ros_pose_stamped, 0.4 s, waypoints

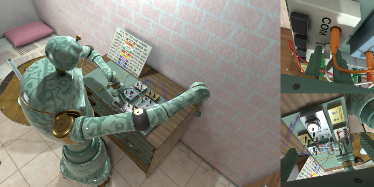R 595 -182 1177, -18 34 -92, -89 -46 0, 110. L 377 135 874, 33 -47 -82, 82 57 1, 20. Base. Camera 207 -653 1948, 22 60 -77, 96 -26 7
right_pose: {position: {x: 0.5945, y: -0.1817, z: 1.1767}, orientation: {x: -0.837, y: 0.510, z: 0.172, w: 0.102}}
right_gripper: {position: 0.1100}
left_pose: {position: {x: 0.3766, y: 0.1352, z: 0.8745}, orientation: {x: 0.446, y: 0.844, z: -0.136, w: 0.267}}
left_gripper: {position: 0.0195}
base: {forward: 0.0000, left: 0.0000, turn_left: 0.000}

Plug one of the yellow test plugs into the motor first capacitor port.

right_pose: {position: {x: 0.5944, y: -0.1817, z: 1.1767}, orientation: {x: -0.837, y: 0.510, z: 0.172, w: 0.102}}
left_pose: {position: {x: 0.3608, y: 0.1738, z: 0.9648}, orientation: {x: 0.319, y: 0.935, z: -0.051, w: 0.144}}
base: {forward: 0.0001, left: 0.0001, turn_left: 0.000}
